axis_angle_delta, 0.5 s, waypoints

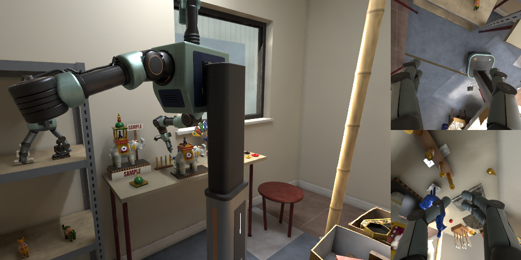R 579 -395 132, -7 -34 -94, 70 -69 20, 20, tips 0 -19 146, 12 19 147, -12 18 146. L 407 449 338, 1 -1 -100, 0 -100 1, 126, tips 0 75 145, 12 -74 147, -12 -74 147. Base. Camera -504 744 550, 59 -79 -17, -81 -59 -2

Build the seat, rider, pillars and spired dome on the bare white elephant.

right position: -0.1 0.1 -4.6; rotation: 0.43 -0.41 -0.81 0.9; gripper: 2.0; thumb: 0.0 0.0 0.0; index: 0.0 0.0 -0.1; middle: 0.0 0.0 0.0
left position: -0.1 0.0 0.0
base: 0.0 0.0 0.0
